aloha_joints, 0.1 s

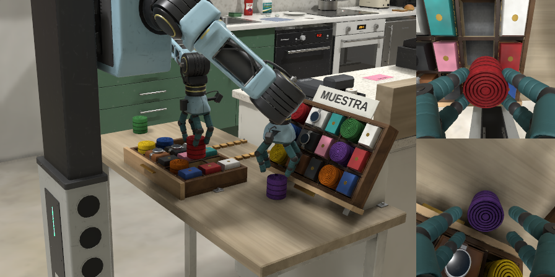R joints 37 39 -65 97 -130 83 111, 423 -171 87, 0 0 -100, -50 87 0, 55, tips 19 -36 131, 19 35 131, -19 35 131, -19 -35 131. L joints 69 26 -108 120 -121 77 10, 286 38 138, 0 -1 -100, 0 -100 1, 37, tips 19 27 130, 19 -27 130, -19 -26 131, -19 27 130. Torso joints 812. Base. Camera -554 -1282 662, 53 79 -32, 83 -55 1
[1.210, 0.461, -1.885, 2.086, -2.108, 1.335, 0.166, 0.33, 0.019, 0.027, 0.130, 0.019, -0.027, 0.130, -0.019, -0.026, 0.131, -0.019, 0.027, 0.130, 0.646, 0.688, -1.137, 1.695, -2.273, 1.442, 1.942, 0.49, 0.019, -0.036, 0.131, 0.019, 0.035, 0.131, -0.019, 0.035, 0.131, -0.019, -0.035, 0.131, 0.812, 0.000, 0.000, 0.000]

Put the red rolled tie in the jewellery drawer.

[1.267, 0.729, -1.916, 2.152, -2.087, 1.261, -0.029, 0.20, 0.018, 0.010, 0.125, 0.019, 0.001, 0.120, -0.019, 0.000, 0.121, -0.019, 0.000, 0.120, 0.646, 0.688, -1.137, 1.695, -2.274, 1.442, 1.942, 0.50, 0.019, -0.036, 0.131, 0.019, 0.036, 0.131, -0.019, 0.036, 0.131, -0.019, -0.036, 0.131, 0.812, 0.000, 0.000, 0.000]
